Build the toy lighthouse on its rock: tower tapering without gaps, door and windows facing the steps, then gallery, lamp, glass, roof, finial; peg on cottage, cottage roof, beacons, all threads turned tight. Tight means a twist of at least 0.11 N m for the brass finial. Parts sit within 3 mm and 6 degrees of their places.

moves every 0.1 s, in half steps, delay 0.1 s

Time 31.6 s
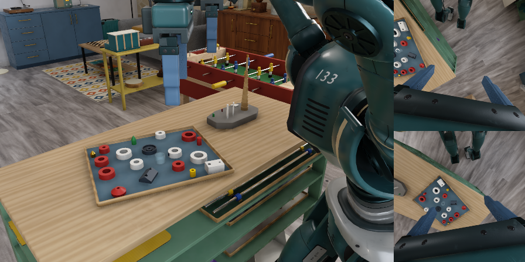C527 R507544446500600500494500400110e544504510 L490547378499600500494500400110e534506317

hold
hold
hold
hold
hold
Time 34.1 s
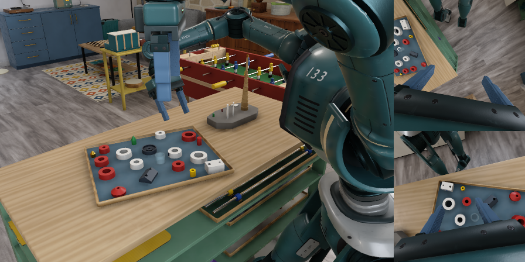C527 R482612494537584459426500433072e532548536 L488547380499600500494500400110e532506320

R463582560483530488500
R462574562483528490500
R467560554487524492500
R475542541491518495500
R485520522
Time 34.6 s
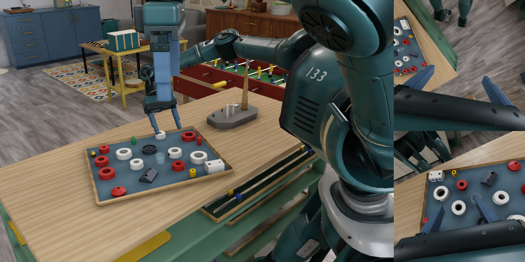C527 R473632510532573439411500454072e524565530 L488547380499600500494500400110e532506320

R493506507498502500500
hold
R500500500
R502498500502498500495
R508484499507486505500
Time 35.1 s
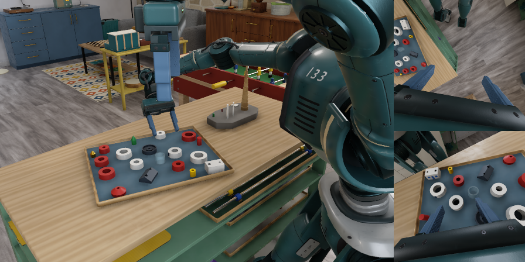C527 R471635512531570436410500457072e521570527 L488547380499600500494500400110e532506320

R515468496515472510500
R523458493520458515500
R527460489522450517500
R530468487522448519500e522440517
R530478487520446521500e530458520
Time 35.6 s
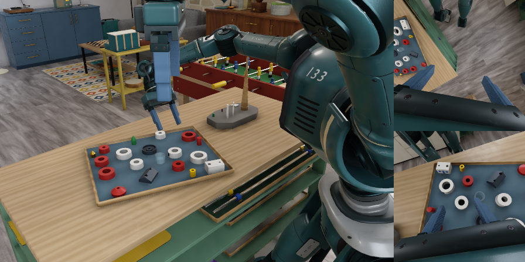C527 R475628511538581456425499434067e526559531 L488547380499600500494500400110e532506320

R530490485517446524500e533478524
R530500483515446526500
R533514480513448528500
R533526478511448527500
R535540474507448529500
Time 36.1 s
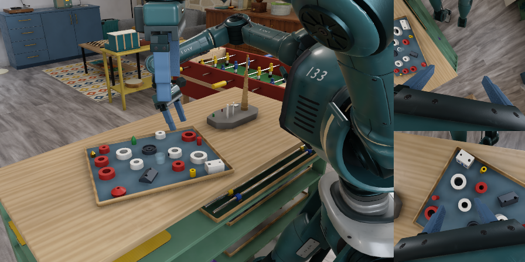C527 R483626507532594488464500407067e534552537 L488547380499600500494500400110e532506320

R536548472503446529500
R538550470500448530500
R536548468499450528500
R532538472497458524500e534522518
R523526479496470518500e529522514
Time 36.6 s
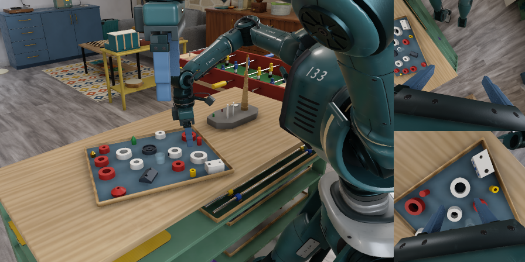C527 R493638501508600501511500401067e543555543 L488547380499600500494500400110e532506320

R512514487497484510500
hold
hold
hold
R513526510
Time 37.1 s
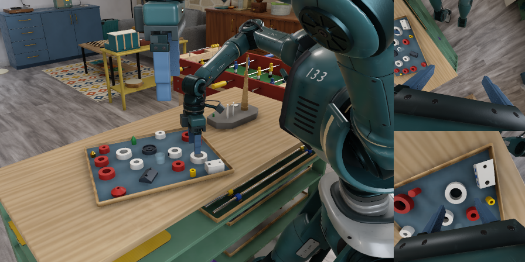C527 R496642498500600500525500403067e547558545 L488547380499600500494500400110e532506320

R522550517
R520560515
R509552505
R502532500
R500512500
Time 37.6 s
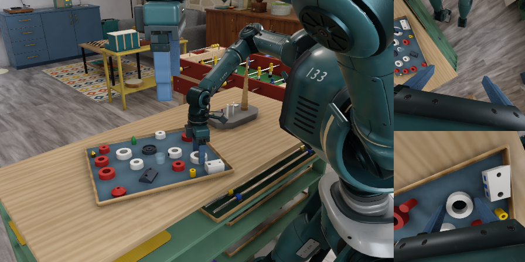C527 R499654500500600500525500403067e547561545 L488547380499600500494500400110e532506320

hold
R500500500500500500460
R500500500500500500460
R500498500500500500460
R500500500500500500490
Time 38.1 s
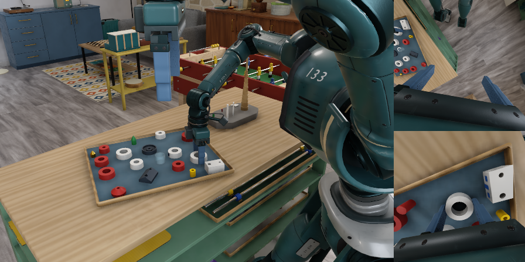C527 R499654500500600500525500403058e547562545 L488547380499600500494500400110e532506320

R500500500500500500490
R500500500500500500490
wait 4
R500492500
R500486500500508500500
R500488500500544500500
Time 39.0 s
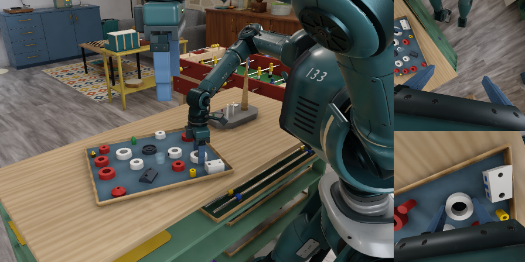C527 R499653500500600500525500403057e547562545 L488547380499600500494500400110e532506320

R500496498500582500500e498498500
R500500498500604498500
R498500498500608498500
R500500500498610498500
R498500500498608500500
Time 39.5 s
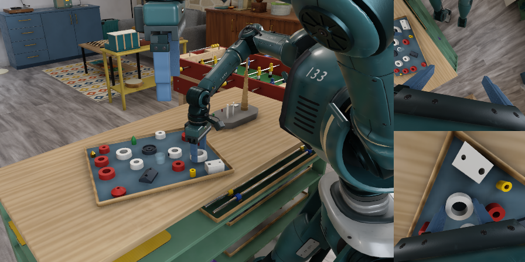C527 R499652500500600500449500414057e547562545 L488547380499600500494500400110e532506320

R500500500500608500500e498498500
R500500500500610498500
R498498498500610500500
R498500500500610498500
R498500500500608500500
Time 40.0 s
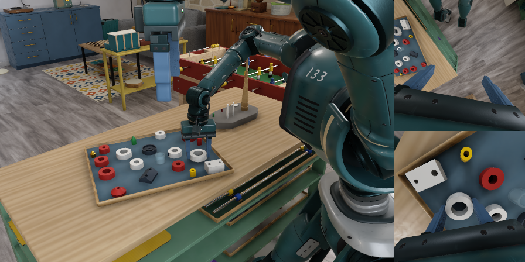C527 R499652499500600500400500494057e548563545 L488547380499600500494500400110e532506320

R498500500500608500500
R500500500498610500500e502502500
R500500502498610498500
R500500502500610498500
R500500502500602498500
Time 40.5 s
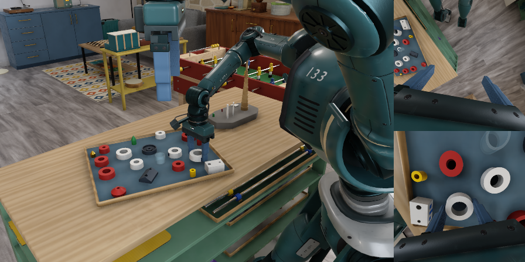C527 R498652500500600500440500580057e548564545 L488547380499600500494500400110e532506320

R500506500500566500500
R500510500
R500510500
R500508500500500500500
R500504500
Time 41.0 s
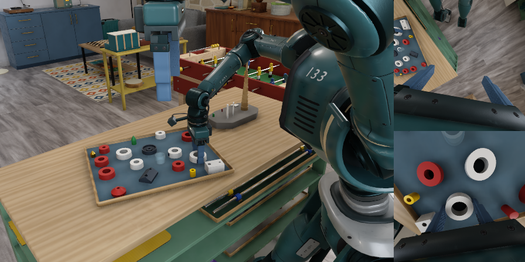C527 R498654500500600500475500597057e549565545 L488547380499600500494500400110e532506320

hold
hold
R500500500500500500510
hold
hold
hold
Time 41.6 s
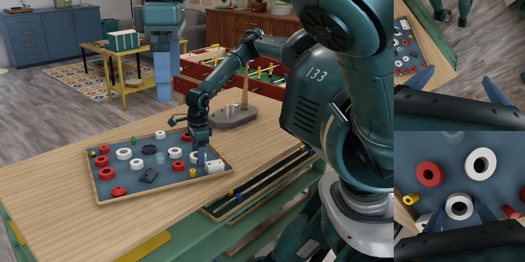C527 R498654500500600500475500597067e548565545 L488547380499600500494500400110e532506320

R500486500
R498458500e509482505
R498428500497492506500e529474512
R496412502496478516500
R496418502491464523500
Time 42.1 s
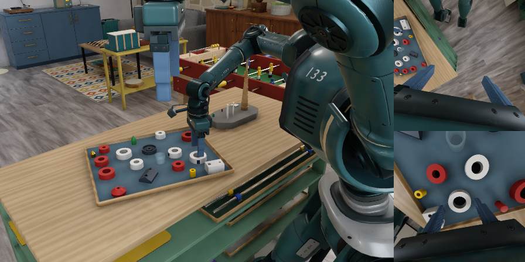C527 R498644500497600499471500596067e551562546 L488547380499600500494500400110e532506320

R494434501488454529500
R494452501484448530500
R496466502480448530500
R498478502479448528500
R500492500477448525500
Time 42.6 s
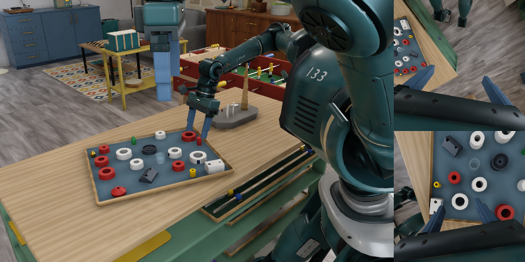C527 R497630500477595479434500575067e571561550 L488547380499600500494500400110e532506320

R500508500473448521500
R502522502472448519500
R503536504470448517500
R507548507470448515500
R507546507473454511500
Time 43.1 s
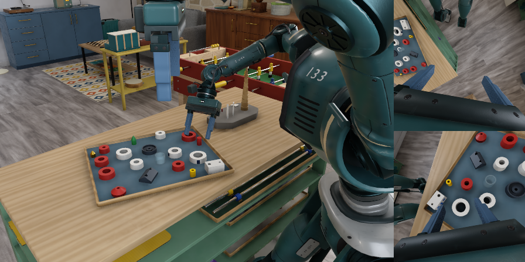C527 R498634500479581445407501537067e577562551 L488547380499600500494500400110e532506320

R507536509477462507500
R505522507483476504500
R504508502492488503500
R502502500
hold
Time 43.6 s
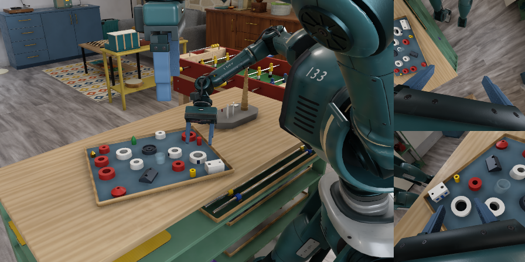C527 R499641502490570430401500514067e569564550 L488547380499600500494500400110e532506320

hold
R498524486
R497548473
R499558476e462506495
R499550490
R498530498
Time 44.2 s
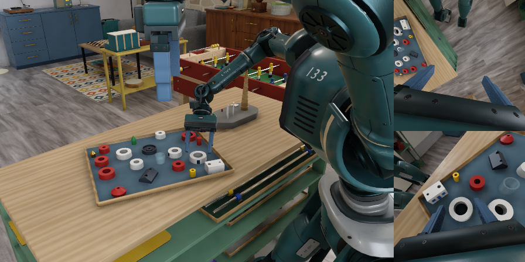C527 R499649498491570430401500514067e564565549 L488547380499600500494500400110e532506320

hold
hold
R500498500502500500460
R500500500502500500460
R500500500500500500460
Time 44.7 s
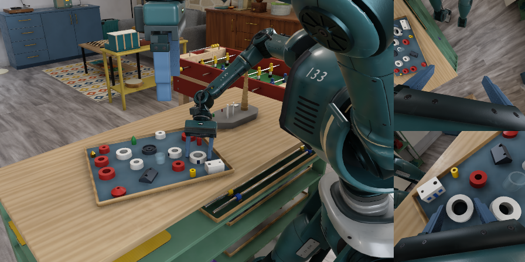C527 R498653498490571430401500514061e561566549 L488547380499600500494500400110e532506320

R500500500500500500490
R500500500500500500490
R500500500500500500490
hold
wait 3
R500468500
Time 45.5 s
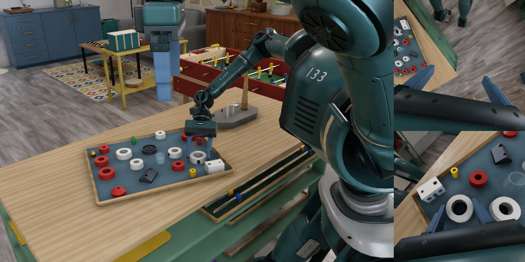C527 R498652498490571430401500514057e561566549 L488547380499600500494500400110e532506320

R500432500
R500404502500502500500
R502394504498504500500
R508394521498518500500
R519402541498532500500
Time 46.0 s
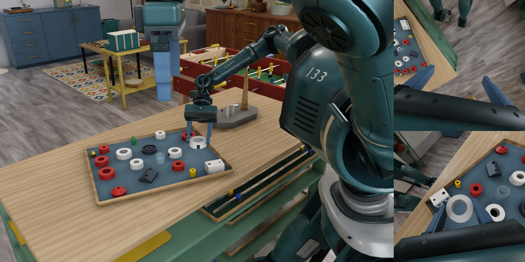C527 R499635498489571430401500515057e571563550 L488547380499600500494500400110e532506320

R531418562500550500500
R535434577500560500500
R536442585498566500500e631512463
R538446585498566500500e616512456
R540446587500566500500e605506450
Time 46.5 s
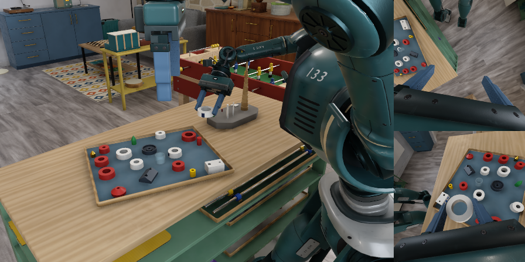C527 R506614515460571442418500557057e603564546 L488547380499600500494500400110e532506320

R542446588500566500500e595494447
R542446590500566500500e581492447
R544446590500566500500
R543446592500566500500
R546446590500566500500
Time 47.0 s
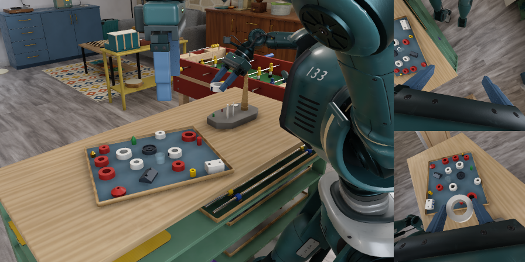C527 R517600538434571475465500594057e626563533 L488547380499600500494500400110e532505320

R548446590500566500500
R550446591500566500500e535462462
R551450593500568500500
R553456593500568502500
R555466595500566502500
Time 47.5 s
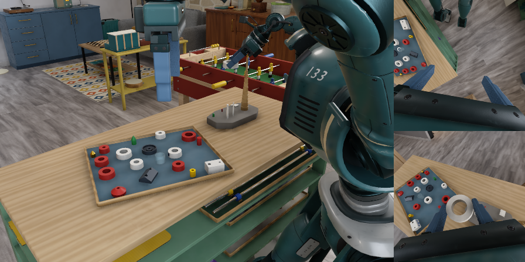C527 R530587562432571517524500597057e636553522 L488547380499600500494500400110e532506320

R559476598500566500500e500450486
R561490598500566500500e493458495
R561500594500564500500e485466504
R553504579500554500500e485478510
R539506559500542500500e484484512
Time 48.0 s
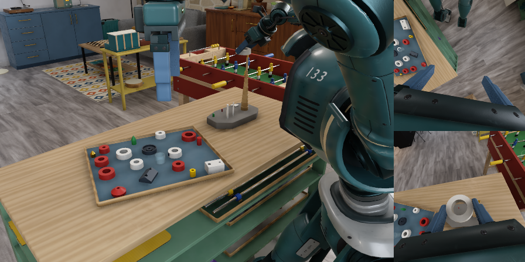C527 R545581587453571552574500567057e636541520 L488547380499600500494500400110e532506320

R522506533500524500500
hold
hold
hold
hold
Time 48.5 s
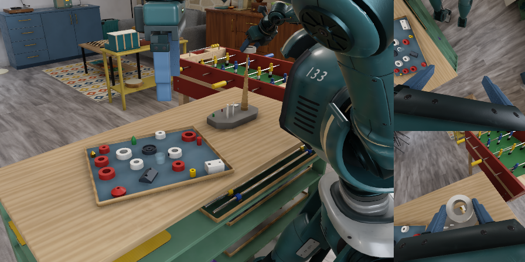C527 R551582595464571561586500551057e634539521 L488547380499600500494500400110e532506320

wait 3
R498502504
R495508507
R495534505
R498566502
R500592500
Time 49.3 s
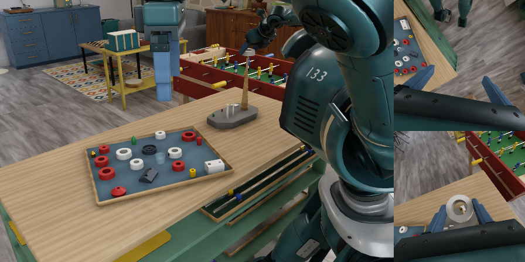C527 R550587596464571561586500551057e633540522 L488547380499600500494500400110e532506320

R500604500
R500608498
R500610498
R500610498
R500610498
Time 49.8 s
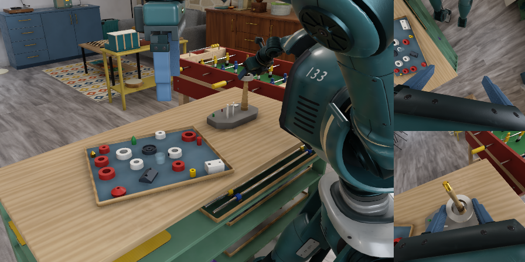C527 R550614596464571561586500551057e632549527 L488547380499600500494500400110e532506320

R502608498
R500604498
R500586500498500500500
R500566500
R500550498
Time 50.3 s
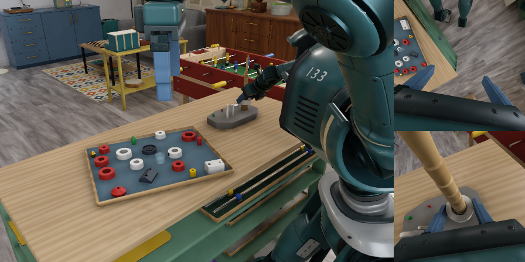C527 R550640597464571561586499551057e629565531 L488547380499600500494500400110e532506320

R500540498
R500524496
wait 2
R500502496
R500504496
hold
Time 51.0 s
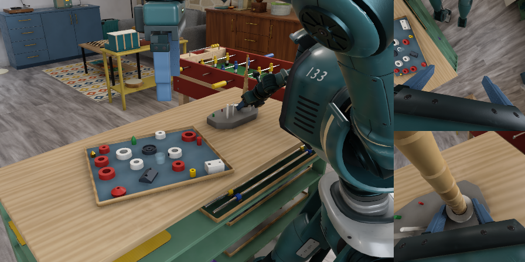C527 R550647597464571561586499551057e627571531 L488547380499600500494500400110e532506320

hold
R501504494498500502510
hold
hold
hold
R502498498
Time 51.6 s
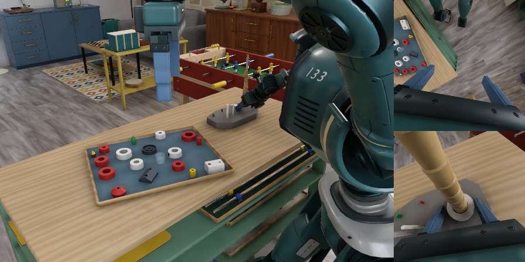C527 R550647596464571561586500551067e628572531 L488547380499600500494500400110e532506320

R510480485
R520458468
R527434457
R526418455
R518406470
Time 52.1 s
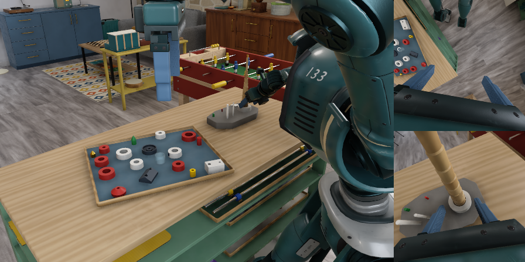C527 R554640590464571561586500551067e633566526 L488547380499600500494500400110e532506320

R508400487502498498500
R500396496
R498400500500500500500
R498422502
R498448502
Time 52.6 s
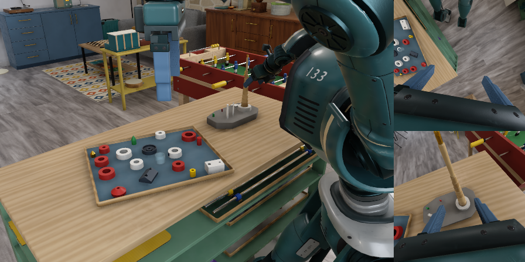C527 R556614586464571561586500551067e638547519 L488547380499600500494500400110e532506320

R500464500
R500466500
R500464504502500500500e511520491
R500464504e531600490
R502464504e527662495 Le500500498
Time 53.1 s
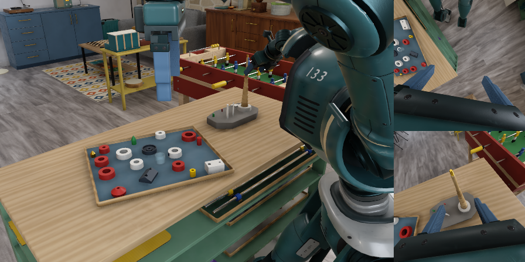C527 R556603586464571561586500551067e638542517 L488547380499600500494500400110e532506320

R502468500e508634499
R500468500e493562505
R498466498
R500466500
R502464500
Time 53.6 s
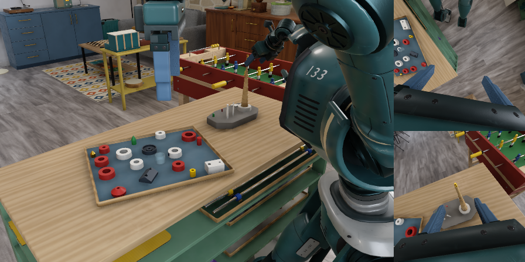C527 R556593586464571561586500551067e641565516 L488547380499600500494500400110e532505320

R500438502
R498416502e490478517
R498420500e483494522
R500440500e483514522
R500466502e488510515
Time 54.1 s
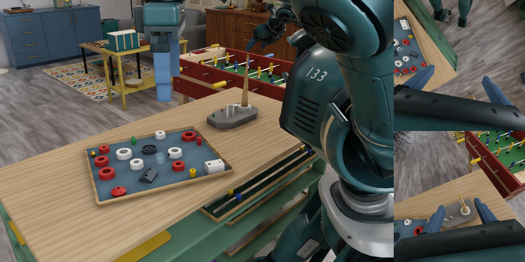C527 R556577586464571560586500551067e639561519 L488547380499600500494500400110e532506320

Re493504507
hold
hold
hold
R498502500500498498500
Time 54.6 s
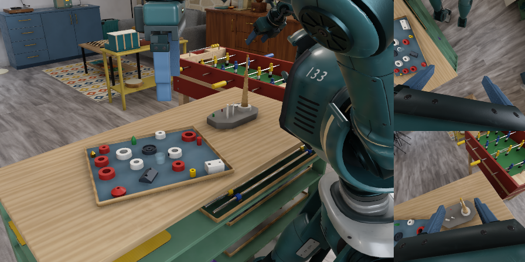C527 R556573586463571560586500551067e638563521 L488547380499600500494500400110e532506320

R488502497501492494500
R477504493499484490500e492482513
R463506488500474486500e488470515
R452510482498464484500e484464518
R438514476496454479500e475454525
